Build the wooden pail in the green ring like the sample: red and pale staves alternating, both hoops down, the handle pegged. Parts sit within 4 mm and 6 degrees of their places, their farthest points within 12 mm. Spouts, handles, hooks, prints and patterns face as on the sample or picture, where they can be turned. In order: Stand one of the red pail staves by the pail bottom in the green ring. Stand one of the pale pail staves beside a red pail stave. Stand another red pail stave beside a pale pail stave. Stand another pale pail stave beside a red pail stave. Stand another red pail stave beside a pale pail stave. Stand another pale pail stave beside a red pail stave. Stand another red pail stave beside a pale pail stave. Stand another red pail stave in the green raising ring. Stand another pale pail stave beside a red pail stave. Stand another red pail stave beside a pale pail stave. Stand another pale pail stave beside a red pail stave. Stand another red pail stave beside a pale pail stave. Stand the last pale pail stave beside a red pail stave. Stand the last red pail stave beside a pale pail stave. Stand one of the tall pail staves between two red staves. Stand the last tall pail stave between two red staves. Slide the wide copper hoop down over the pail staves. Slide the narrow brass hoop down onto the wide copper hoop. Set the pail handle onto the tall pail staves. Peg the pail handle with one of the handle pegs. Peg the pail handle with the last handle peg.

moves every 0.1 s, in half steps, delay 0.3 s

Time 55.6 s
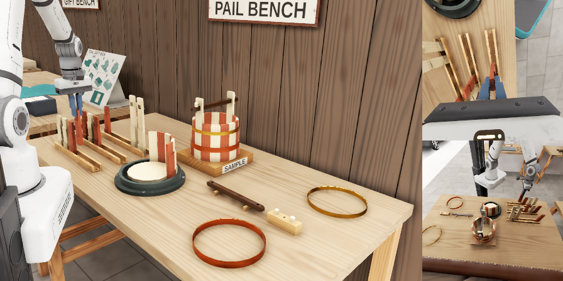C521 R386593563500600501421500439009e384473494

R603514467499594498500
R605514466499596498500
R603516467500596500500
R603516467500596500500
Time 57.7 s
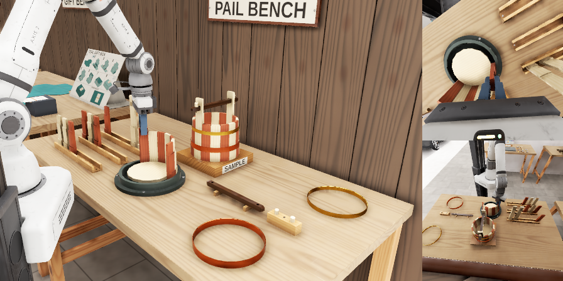C521 R446604544499600500465500594009e412477491

hold
hold
R499508498
R496502498499500498520
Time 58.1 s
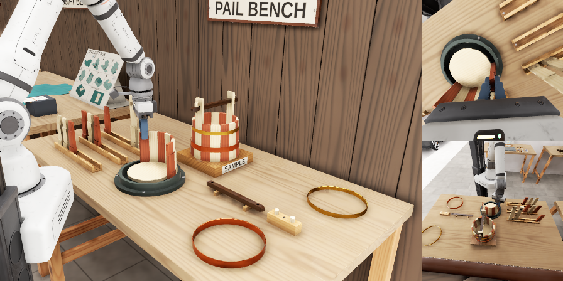C521 R446607544499600501465499594009e413478493

R496500498
hold
hold
hold
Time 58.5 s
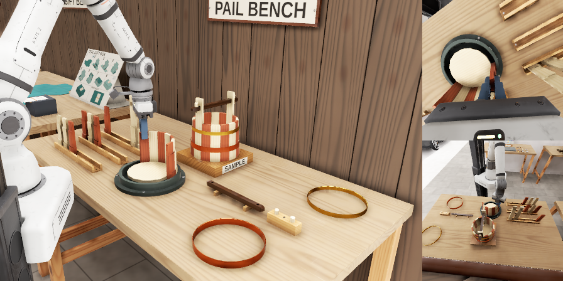C521 R446607544500600500465500594010e413478493

hold
R500494500
R502476499
R500452500
R495428503500496500500
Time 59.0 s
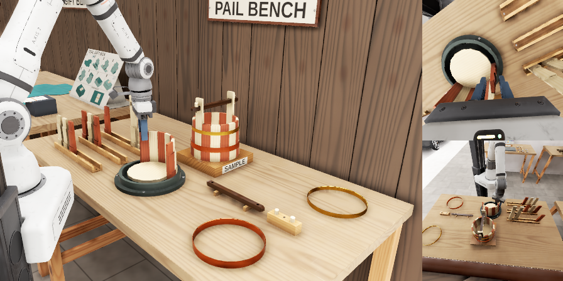C521 R445607544500600500465500594029e413478493

R486416512500486500500
R464430532500460500500
R439456556500434500500
R418488575498414501500
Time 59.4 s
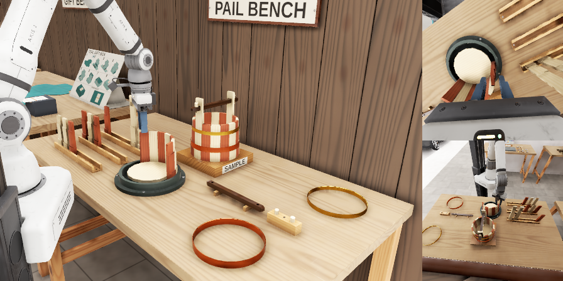C521 R445598544500600500464500593029e409474488

R407510584498402501500
R401524586500396500500
R400528587500394500500
R400528587501394502500
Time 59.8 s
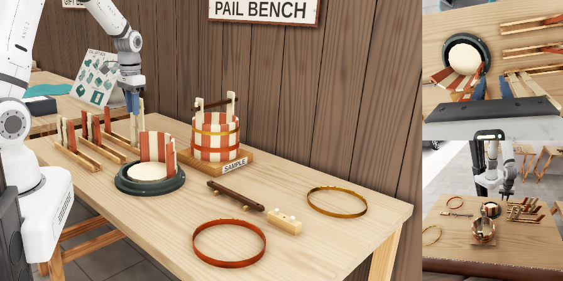C521 R434588554500600500429500571029e402472488

R402528588501396502500
R406528585501398502500
R410526580500404500500
R429520563500426500500
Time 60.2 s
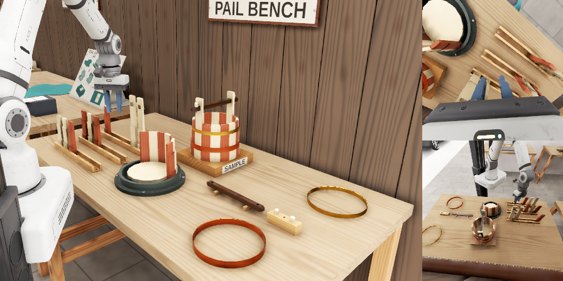C521 R413593572500600500400500503029e396478501

R453514541501450502500
R477506520503474501500
R493502507
hold
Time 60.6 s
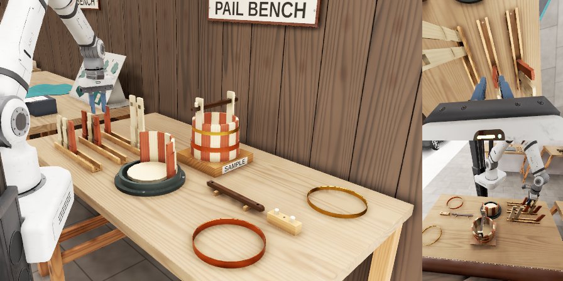C521 R395599588500600499420500441029e389486513

hold
hold
hold
R500512500
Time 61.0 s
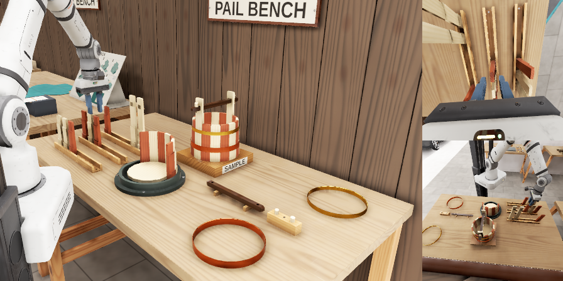C521 R392600591500600500427500432029e388487515

R500526500
R500540500
R500542500
R500538500
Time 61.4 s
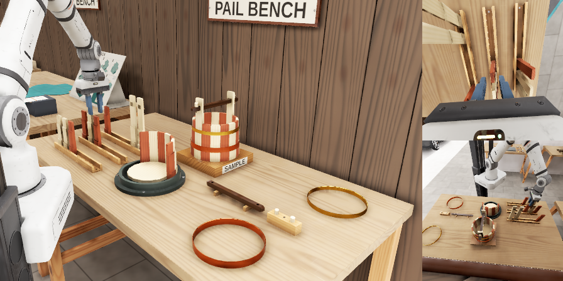C521 R392601591500600500427500432029e388488515

R500530500500500500471
R500518500
hold
hold
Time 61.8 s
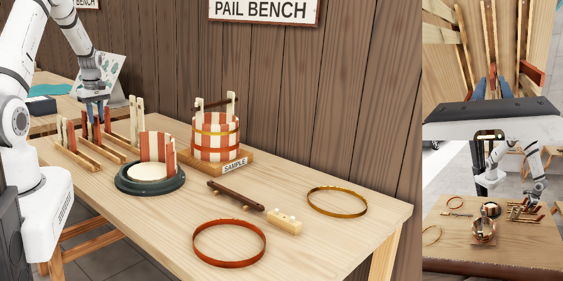C521 R392609591500600500427500432029e388491519

hold
hold
R500496500
R500476500
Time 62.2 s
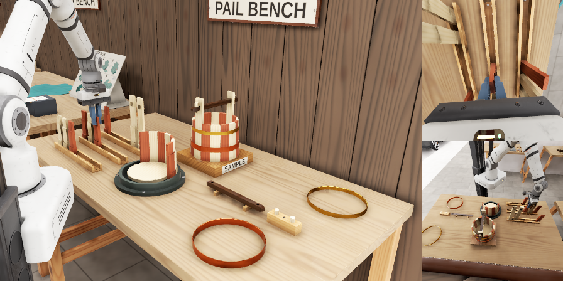C521 R392611591500600500427500432010e388492520

R500452500
R502424496500502500500
R507412488500506500500
R524428467500518500500
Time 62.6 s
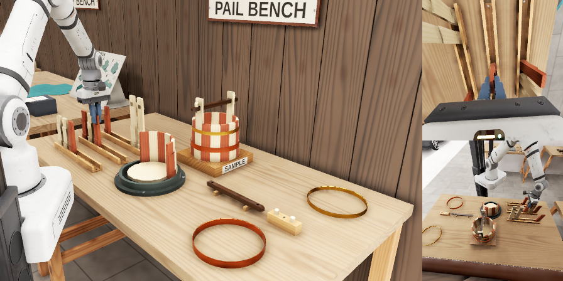C521 R392608591500600500427500432009e388491519

R541458443498534501500
R561490418498548501500
R574508402500558500500
R580516390500564500500
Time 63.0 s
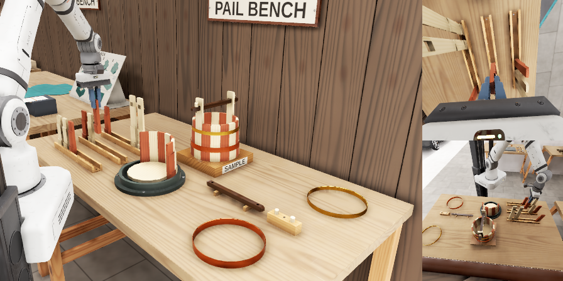C521 R395593587500600501421500439009e388484510

R580516390500566500500
R579516391498566501500
R579518391497564499500
R578518394497562499500
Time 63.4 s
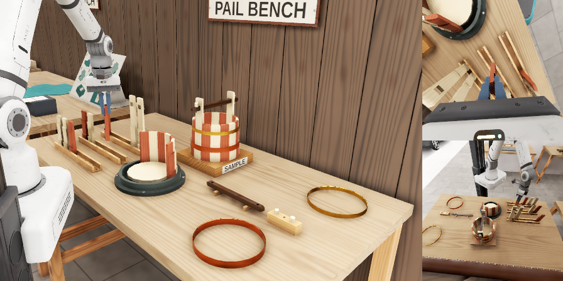C521 R411594566499600501403499477009e394476498

R575516401499560498500
R558510422499548498500
R539508447499532498500
R519504475
